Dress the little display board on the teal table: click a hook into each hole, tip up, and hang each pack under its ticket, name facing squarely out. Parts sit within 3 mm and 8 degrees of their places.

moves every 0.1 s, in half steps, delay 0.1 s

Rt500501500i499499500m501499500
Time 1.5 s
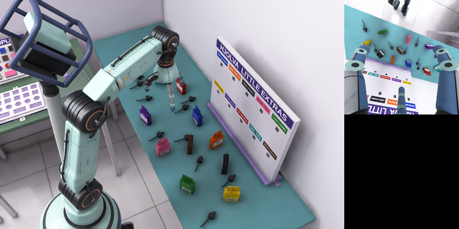C549 R492729473500600500475500597142t500418647i571541647m429541647e433683410

Rt500502500i495497501m505497501
Rt500521506i480489506m520489506
Rt500529507i480489505m520489505
Rt500529506i480489504m520489504
Rt500533500i480488501m520488501
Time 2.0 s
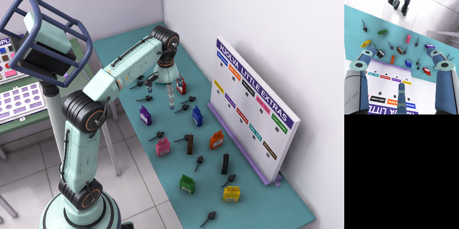C549 R492729473500600500475500597123t500430650i560535650m440535650e433683410

Rt500536495i483490500m517490500
Rt500536490i487492499m513492499
Rt500533485i491495498m509495498
Rt500531481i493496497m507496497
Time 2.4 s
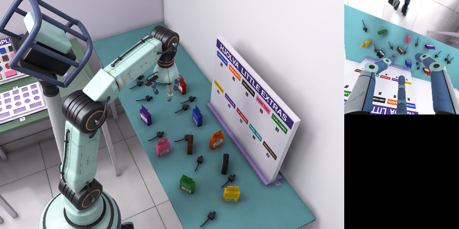C549 R492729473500600500475500597052t500480649i535520652m465520652e433683410

Rt500527477i494497497m506497497
Rt500522478i495497497m505497497
Rt500518479i496498497m504498497
Rt500512480
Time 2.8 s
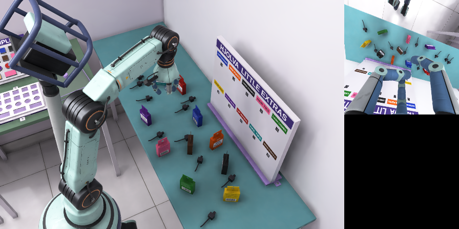C549 R492729473500600500475500597037t500517623i527516649m473516649e433683410

Rt500506488i499499499m501499499 B501502501
Rt500502494 B503506504
Rt500500496 B505512507
Rt500500496 B508518511
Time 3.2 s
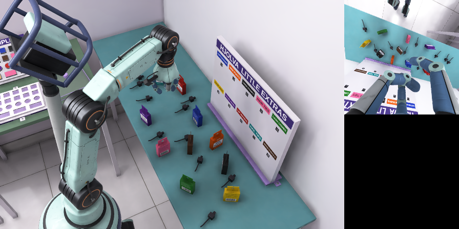C549 R492729474500600500475500597040t500528605i525514647m475514647e433683412

Rt500500495 B510523514
B512528516
B514532518
B515534520
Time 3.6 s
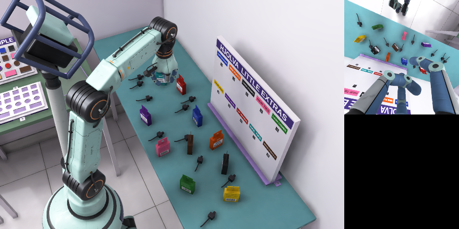C549 R491729487500600500471500596040t500528599i525514647m475514647e434683423

Rt500500501 B516535521
B516536522
Rt500500502 B515535521
Rt500500502 B514533520
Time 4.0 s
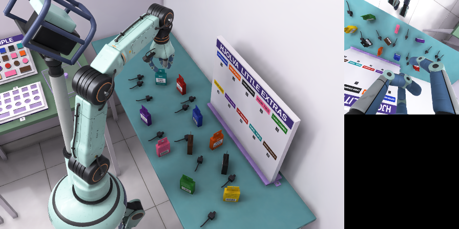C549 R488729508500600500465500594041t500528600i525514647m475514647e435683440

Rt500500502 B513530518
B512527516
B510523514
B508517511
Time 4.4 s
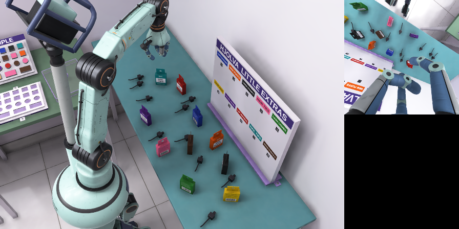C549 R484729525501600500461500592041t500528602i525514647m475514647e435683455

B505511507
hold
hold
hold
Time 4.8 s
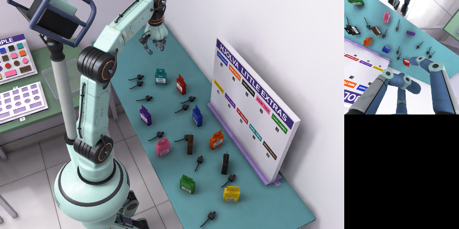C549 R482729534500600500458501591041t500528602i525514647m475514647e435683462

hold
hold
hold
hold
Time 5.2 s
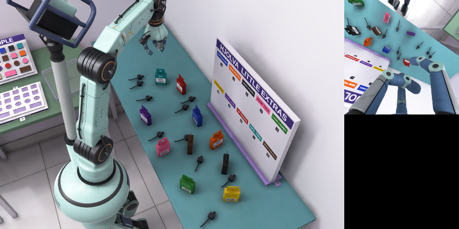C549 R482729533500600500458500591041t500528602i525514647m475514647e435683461

hold
hold
hold
R500504500
R500514500e500514500
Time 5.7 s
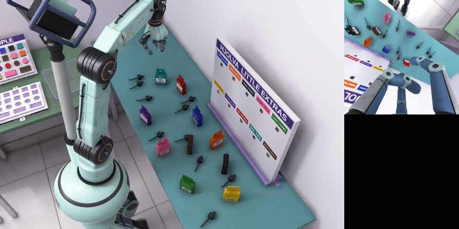C549 R482729534500600500458500591041t500528602i525514647m475514647e435683461

R500530500e502534502
R498544498e502550502
R496548499500500500500e502552500
R500550500e500548500
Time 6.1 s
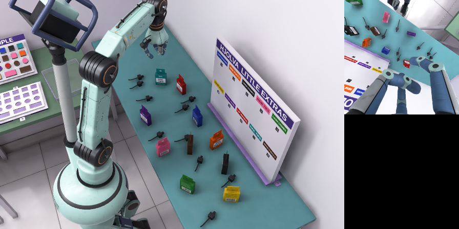C549 R482736533500600500458500591041t500528602i525514647m475514647e435689461

R502544502e500546500
R502538502e500544500
R500538500e500542500
R500538500e500540500
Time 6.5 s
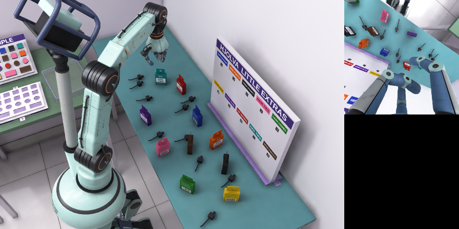C549 R482745534500600500458500591041t500528602i525514647m475514647e435699461

R500536500e500538498
R500534500e500538500
R500524500e502538500
Re502524500
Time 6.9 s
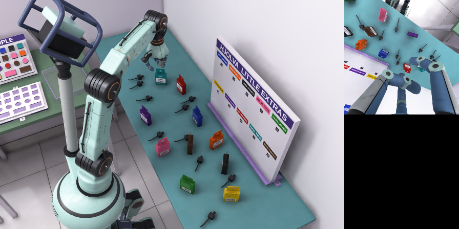C549 R481753534500600500458500591041t500528602i525514647m475514647e435708461

hold
hold
hold
hold
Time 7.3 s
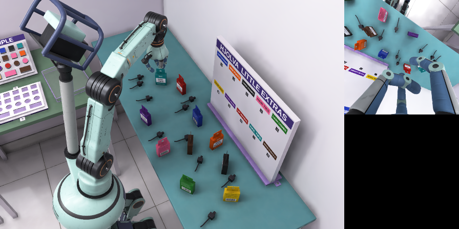C549 R481755534500600500458500591041t500528602i525514647m475514647e435711461

R499500504502506500500
R494502511502514500500
R484520529504524501500
R475544548507534503500
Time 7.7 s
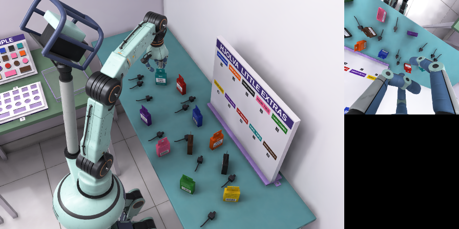C549 R481755535500600501463500593041t500528602i525514647m475514647e435710462

R465566562508540503500
R458580573508540501500
R455588577508540501500
R457588577510538501500
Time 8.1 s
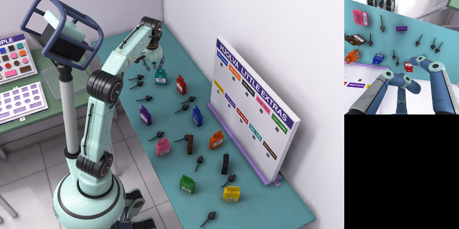C549 R474768547500600506489494599041t500528602i525514647m475514647e436711465

R457588575510538501500
R456588573510536501500
R457590575510536499500
R458590575508536499500
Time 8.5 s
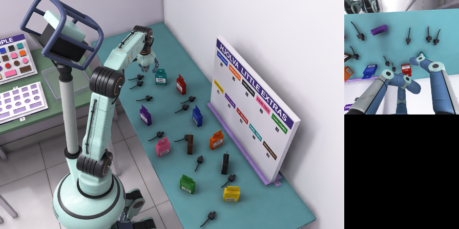C549 R464787564503599511518488598041t500528602i525514647m475514647e436714474

R458592575508536499500
R458590575510536497500
R458590575510536497500
R458592573508534497500
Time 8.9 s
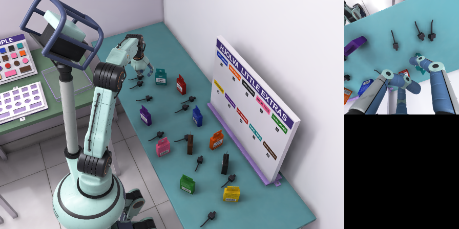C549 R456806580508598515543483589041t500528602i525514647m475514647e435721488

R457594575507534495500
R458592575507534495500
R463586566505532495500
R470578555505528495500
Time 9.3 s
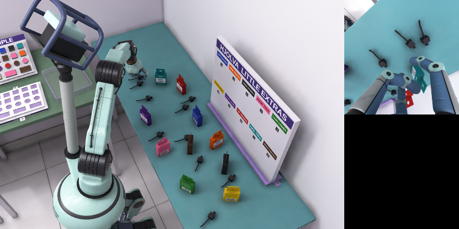C549 R447826596515597517563477574041t500528602i525514647m475514647e431732504

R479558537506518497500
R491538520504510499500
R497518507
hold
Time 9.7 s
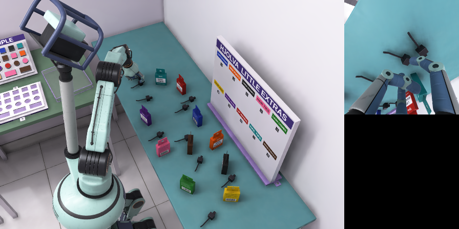C549 R442839604520597517573474563041t500528602i525514647m475514647e428742514

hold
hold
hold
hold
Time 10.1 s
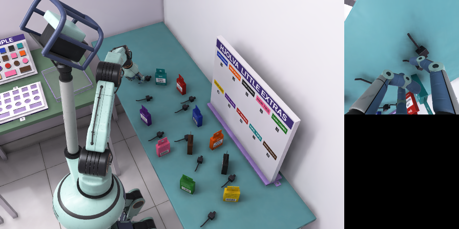C549 R442840605520597517574474563041t500528602i525514647m475514647e428742514

R501490506500506500500
R502482516500512500500
R498486539500520500500
R492492558500526500500
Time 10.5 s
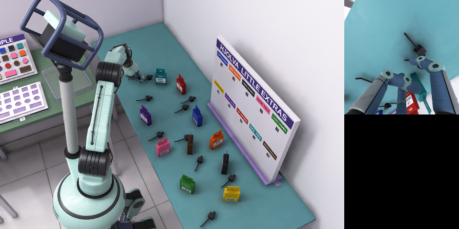C549 R442838606520597517575474560041t500528602i525514647m475514647e428743515

R489500564500526500500
R490504556500524498500
R493512537500520498500
R497518521502514500500
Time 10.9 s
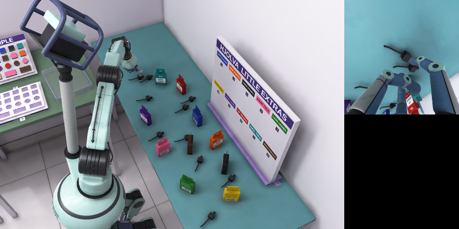C549 R441837618523597511586474544041t500528602i525514647m475514647e424759525

R499514508502508500500
hold
R500500500
hold
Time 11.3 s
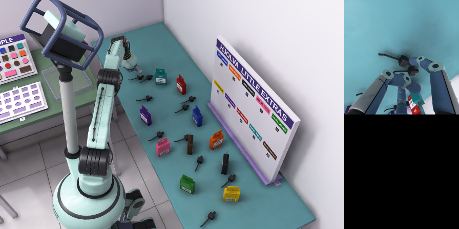C549 R440840621524597510589474538041t500528602i525514647m475514647e422765528

hold
R502512500500498500500
R502524500
R502532500
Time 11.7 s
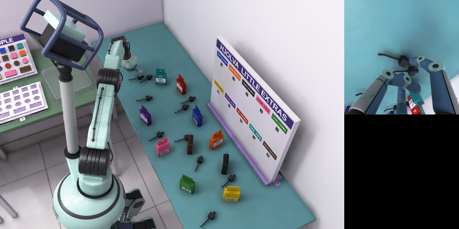C549 R440840621524596511589474538041t500528602i525514647m475514647e422765528

R502532500
R500526500
R500518500
R500510500
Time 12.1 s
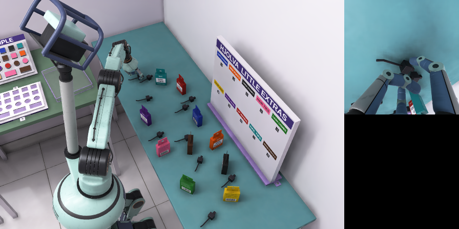C549 R441847621524596511588474538041t500528602i525514647m475514647e423767529

hold
hold
hold
Ri492495500m508495500
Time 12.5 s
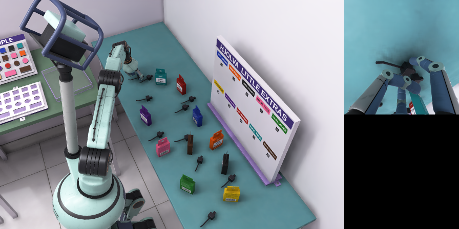C549 R441848621524596511588474539041t500528602i525514647m475514647e423767529

Ri488493498m512493498
Ri483490492m517490492
Ri483491491m517491491
Ri482493490m518493490
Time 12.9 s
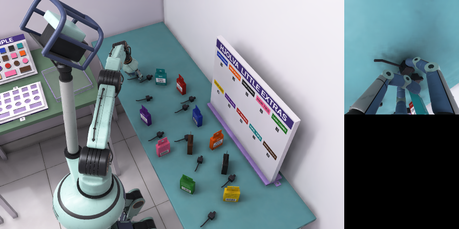C549 R441848621524596511588474539028t500528602i518507645m482507645e423767529

Ri480498490m520497490
Ri479500490m521499490
hold
hold
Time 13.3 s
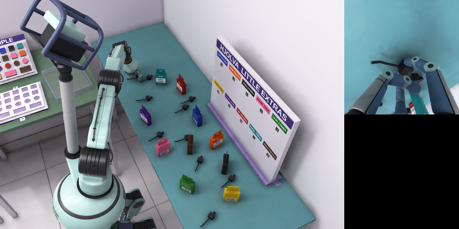C549 R441848621524596511588474539027t500528602i517505644m482505644e423767529

hold
R500492500
R502480498
R510460488
R524444472
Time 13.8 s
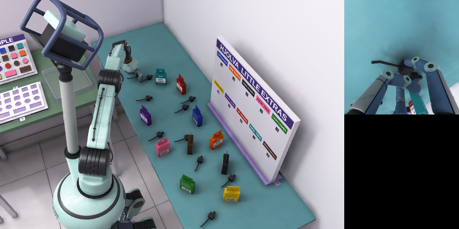C549 R441847621524596511588474539027t500528602i517505644m482505644e423766529

R547438447502500498500
R566446424
R578454410500498498500
R583460405
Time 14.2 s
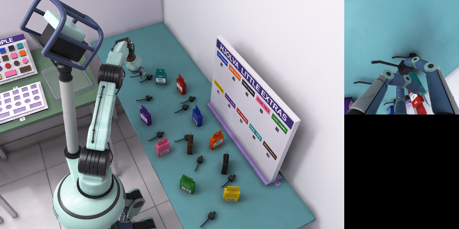C549 R450834610525596512588472538027t500528602i517505644m482505644e429749519

R583466403500500498500
R584470401
R585472403500500498500
R585474403
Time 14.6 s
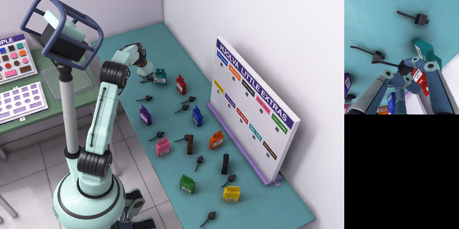C549 R468826589526596513587471539027t500528602i517505644m482505644e437732502

R583476403500500498500
R585476403
R585478403500500498500
R585480403
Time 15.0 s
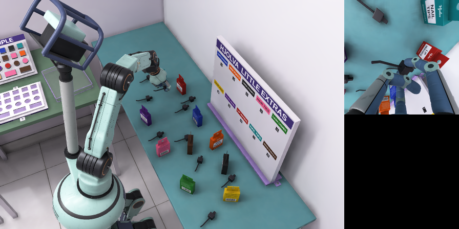C549 R487821568527595514587470539027t500528602i517505644m482505644e442722486

R585482403499500496500
R587484402
R587486402
R587488402
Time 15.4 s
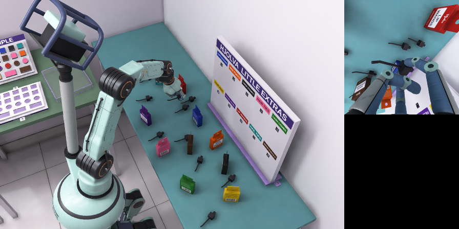C549 R503817549529595514586468539027t500528602i517505644m482505644e444717473

R587488402500500498500
R585490403499500496500
R587490402
R589492402499500496500
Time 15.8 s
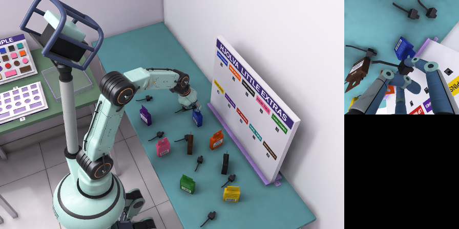C549 R524814525530594515586467539027t500528602i517505644m482505644e447715465

R587496402
R587496402
R589496402500500498500
R591496406501500496500
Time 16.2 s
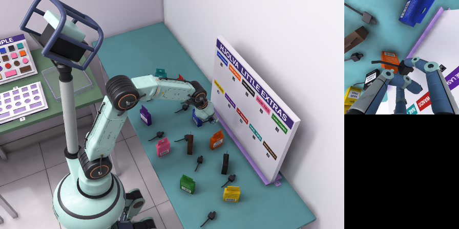C549 R543813503531594515585466539027t500528602i517505644m482505644e452716460

R593498405
R593498407499500496500
R593498418499500496500
R589498434499500496500
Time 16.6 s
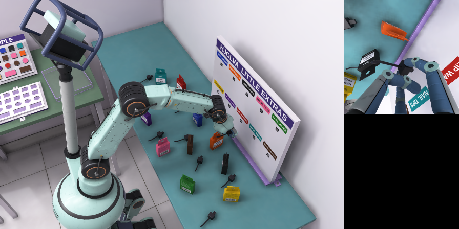C549 R563812483532593516585464539027t500528602i517505644m482505644e463722456

R572500465
R547500493
R521500505500500498500
hold
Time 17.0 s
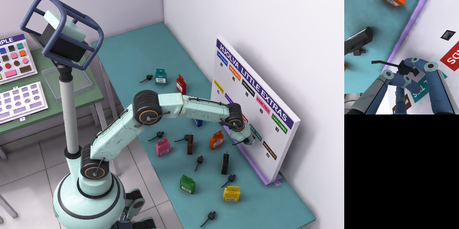C549 R578812474533593516584463540027t500528602i517505644m482505644e474729454

R500500500
hold
hold
hold
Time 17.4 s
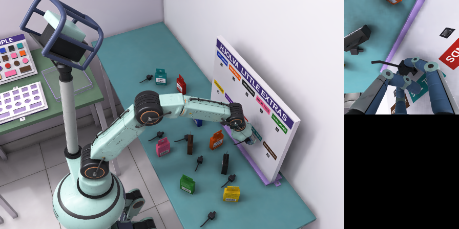C549 R579812474534593516584463540027t500528602i517505644m482505644e474730454

R506498501496498503500
R512494502493498507500
R517496504493498507500
R515498506
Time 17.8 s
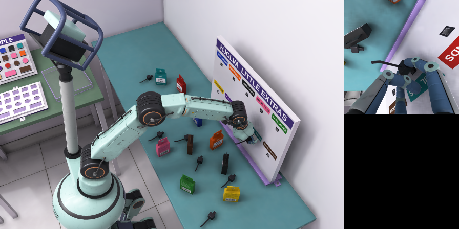C549 R581811474531594513585467542027t500528602i517505644m482505644e476732455

R513498506498500500500
R511500506
hold
hold
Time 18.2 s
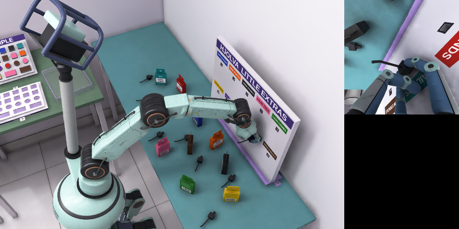C549 R583812475530595512585468542027t500528602i517506644m482505644e480735456

hold
R502500500503500493500
R502500500508498485500
R500502500513498478500
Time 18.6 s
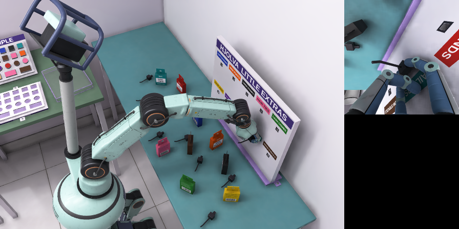C549 R584812476533593514584464542027t500528602i517506644m482506644e479735455

R498502500514500472500
R498502502514500470500
R500502502514500472500
R506502501510500482500
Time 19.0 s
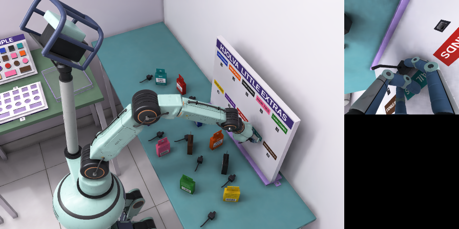C549 R584812476551583523574444538027t500528602i517505644m482505644e472728453

R511500504503500492500
R517500508501500496500
R520500511
R522500511
